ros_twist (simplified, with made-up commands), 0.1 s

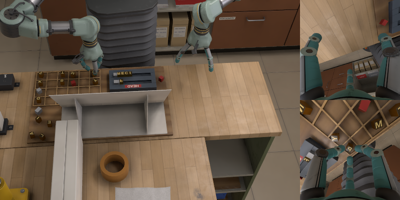R 351 -167 904, 0 0 -100, -99 -17 0, 30, tips 0 -23 147, 20 11 147, -20 11 147. L 443 260 990, 0 0 -100, 0 -100 0, 142, tips 0 82 147, 71 -41 147, -71 -41 147. Base. Camera 1572 -190 2214, -60 14 -78, 19 98 2

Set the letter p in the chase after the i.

right_twist: {linear: {x: 0.002, y: -0.001, z: -0.055}, angular: {x: 0.00, y: 0.00, z: 0.04}}
right_gripper: {position: 0.030}
right_thumb: {thumb_x: 0.000, thumb_y: 0.000, thumb_z: 0.000}
right_index: {index_x: 0.000, index_y: 0.000, index_z: 0.000}
right_middle: {middle_x: 0.000, middle_y: 0.000, middle_z: 0.000}
left_twist: {linear: {x: 0.000, y: 0.000, z: 0.000}, angular: {x: 0.00, y: 0.00, z: 0.00}}
left_gripper: {position: 0.142}
left_thumb: {thumb_x: 0.000, thumb_y: 0.000, thumb_z: 0.000}
left_index: {index_x: 0.000, index_y: 0.000, index_z: 0.000}
left_middle: {middle_x: 0.000, middle_y: 0.000, middle_z: 0.000}
cmd_vel: {linear: {x: 0.000, y: 0.000}, angular: {z: 0.00}}
